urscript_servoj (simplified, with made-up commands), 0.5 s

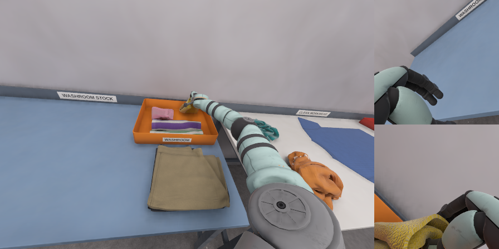R joints 65 68 -51 49 28 -33 79, 722 -618 919, 48 -32 -82, 68 -45 58, 10, tips 12 25 105, 18 47 105, 3 48 105. L joints 83 115 -70 122 92 -49 54, 500 402 1013, 18 0 -98, -98 1 -18, 36, tips 13 -15 105, 17 -63 105, 3 -63 105. Torso joints 178. Base. Head -40 29. Camera 175 -59 1308, 56 -57 -61, -63 -76 14
right: servoj([1.1267, 1.1810, -0.8927, 0.8478, 0.4865, -0.5678, 1.3806])
right: rq_move(222)
right: set_thumb([0.012, 0.025, 0.105])
right: set_index([0.018, 0.047, 0.105])
right: set_middle([0.003, 0.048, 0.105])
left: servoj([1.4502, 2.0042, -1.2175, 2.1222, 1.6035, -0.8599, 0.9408])
left: rq_move(143)
left: set_thumb([0.013, -0.015, 0.105])
left: set_index([0.017, -0.063, 0.105])
left: set_middle([0.003, -0.063, 0.105])
set_torso([0.178])
set_base([0.000, 0.000, 0.0000])
set_head([-0.7000, 0.4982])

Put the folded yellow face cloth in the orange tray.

right: servoj([1.0857, 1.2203, -0.9281, 0.9428, 0.4852, -0.6100, 1.4709])
right: rq_move(234)
right: set_thumb([0.013, 0.027, 0.104])
right: set_index([0.018, 0.046, 0.105])
right: set_middle([0.003, 0.047, 0.105])
left: servoj([1.4520, 2.0059, -1.2158, 2.1225, 1.6072, -0.8619, 0.9395])
left: rq_move(141)
left: set_index([0.017, -0.064, 0.105])
set_head([-0.6986, 0.4984])
